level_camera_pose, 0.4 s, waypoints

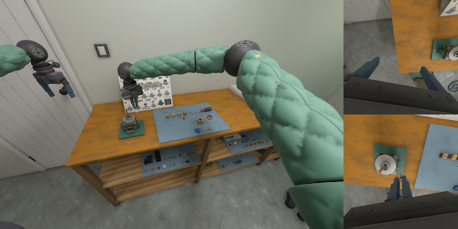R -222 403 583, 0 100 0, 83 0 56, 8. L -598 312 553, 0 100 0, 100 0 -7, 110. Camera 1460, 0 63 78, 100 -1 0
R445601396500600500583500556008 L351578388500600500600500493110

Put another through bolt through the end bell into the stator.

R424603384500600500583500556007
